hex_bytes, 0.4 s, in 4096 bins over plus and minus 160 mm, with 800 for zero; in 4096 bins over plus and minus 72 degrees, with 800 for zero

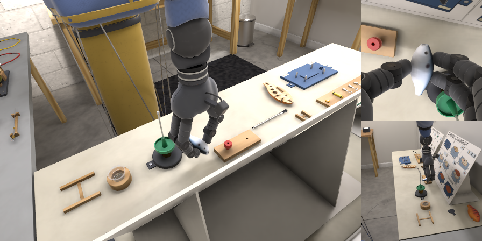R 7 403 367, 2 100 -4, -80 -1 -60, 26, tips 0 -25 176, 15 23 178, -15 23 178. Base. Camera 484, -6 66 75, 100 10 0

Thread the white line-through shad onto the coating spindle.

8E48AE6EF7B783EC83ED9800800800800800800800800800800800800
